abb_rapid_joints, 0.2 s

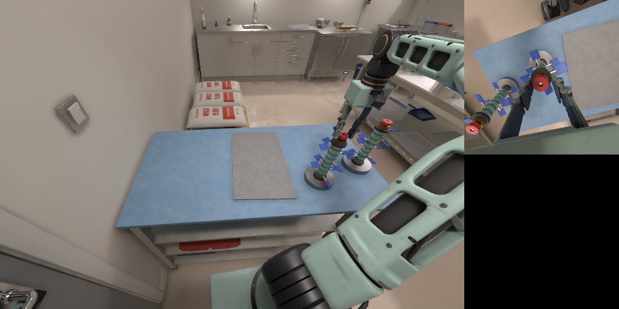R joints 79 43 67 75 -39 86 -9, 442 -363 288, 0 0 -100, 13 99 0, 44. Torso joints 341. Base. Camera 0 123 680, 70 -10 -71, -15 -99 0
MoveAbsJ [78.8,43.3,66.5,75.2,-39.1,85.6,-8.7], vmax, fine, tool0;
g_MoveTo 43.8;
Set_torso [340.6];
Set_base [0.0,0.0,0.0];

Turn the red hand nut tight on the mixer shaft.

MoveAbsJ [80.5,46.6,72.1,75.0,-43.7,87.8,-34.8], vmax, fine, tool0;
Set_base [-0.1,-0.2,0.0];
